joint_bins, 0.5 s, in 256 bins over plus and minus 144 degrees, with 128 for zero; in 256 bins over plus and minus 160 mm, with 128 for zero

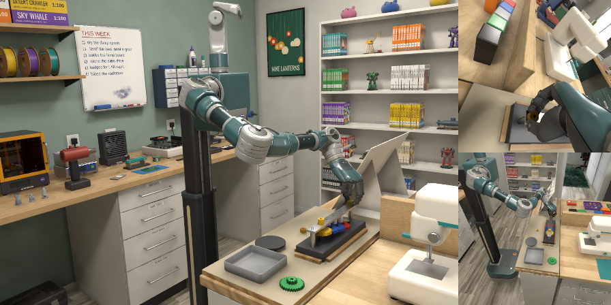R joints 65 17 -87 92 30 -94 100, 564 21 113, -1 0 -100, 90 -44 -1, 12, tips 15 33 123, 23 59 124, 7 62 125, -10 43 56, -22 42 51. Torso joints 839. Base. Camera 990 -1192 550, -59 78 -20, 80 60 -5

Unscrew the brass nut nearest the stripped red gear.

135 139 120 130 145 166 80 0 128 127 129 128 129 129 127 129 129 128 128 128 128 128 128 129 128 128 128
